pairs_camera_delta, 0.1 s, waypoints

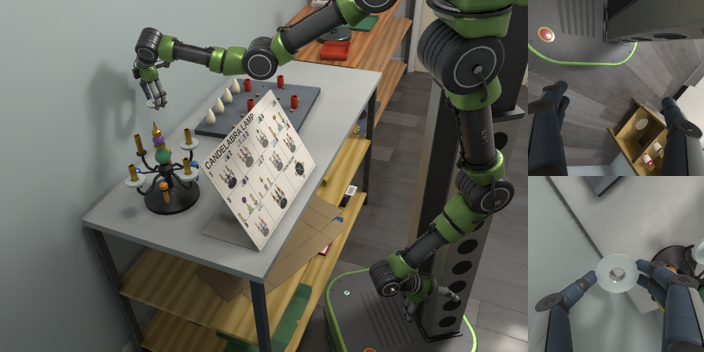R -371 -254 1654, 8 78 62, 64 44 -63, 51, tips 0 -34 145, 12 35 147, -12 35 147. L 485 384 1415, 45 65 61, 88 -46 -16, 126, tips 0 75 145, 12 -74 147, -12 -74 147. Base. Camera 1810, -7 -78 -62

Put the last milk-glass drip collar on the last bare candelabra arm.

R: position x=-19 y=+32 z=-60 rotation rx=-0.2 ry=-1.7 rz=-1.3 grip=-15 thumb thumb_x=+0 thumb_y=+10 thumb_z=-2 index index_x=+0 index_y=-8 index_z=-1 middle middle_x=+0 middle_y=-9 middle_z=-1 | L: position x=+0 y=+0 z=+0 rotation rx=-0.1 ry=-0.5 rz=+0.4 | base forward=+0 left=+0 turn_left=+0.0
